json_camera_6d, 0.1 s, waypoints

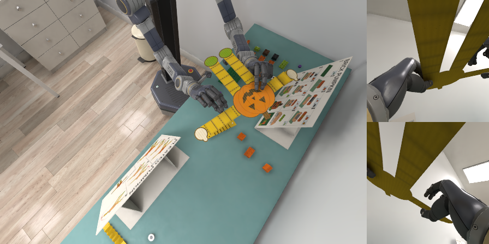R 138 -49 652, 59 78 -21, 0 -26 -97, 34, tips 15 21 124, 24 71 126, 6 71 125, -9 40 66, -21 39 60. L 281 -130 672, 0 96 -28, -6 28 96, 0, tips 15 -41 124, 25 -50 125, 5 -52 124, -9 -41 58, -20 -38 54. Base. Camera 920, -4 -37 -93
{"right": {"position": [0.138, -0.049, 0.652], "rotation": [0.808, -0.571, 0.148, -0.004, -0.257, -0.967], "gripper": 0.034, "thumb": [0.015, 0.021, 0.124], "index": [0.024, 0.071, 0.126], "middle": [0.006, 0.071, 0.125], "ring": [-0.009, 0.040, 0.066], "little": [-0.021, 0.039, 0.060]}, "left": {"position": [0.281, -0.130, 0.672], "rotation": [-0.998, -0.015, -0.059, -0.061, 0.281, 0.958], "gripper": 0.000, "thumb": [0.015, -0.041, 0.124], "index": [0.025, -0.050, 0.125], "middle": [0.005, -0.052, 0.124], "ring": [-0.009, -0.041, 0.058], "little": [-0.020, -0.038, 0.054]}, "base": [0.000, 0.000, 0.000]}

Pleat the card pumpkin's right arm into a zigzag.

{"right": {"position": [0.146, -0.038, 0.649], "rotation": [0.801, -0.569, 0.185, 0.024, -0.278, -0.960], "gripper": 0.029, "thumb": [0.015, 0.024, 0.124], "index": [0.024, 0.066, 0.126], "middle": [0.006, 0.067, 0.125], "ring": [-0.009, 0.040, 0.066], "little": [-0.021, 0.039, 0.058]}, "left": {"position": [0.280, -0.131, 0.672], "rotation": [-0.998, -0.015, -0.058, -0.060, 0.282, 0.958], "gripper": 0.000, "thumb": [0.020, -0.073, 0.108], "index": [0.018, -0.033, 0.117], "middle": [0.005, -0.038, 0.116], "ring": [-0.010, -0.041, 0.057], "little": [-0.019, -0.039, 0.054]}, "base": [0.000, 0.000, 0.001]}
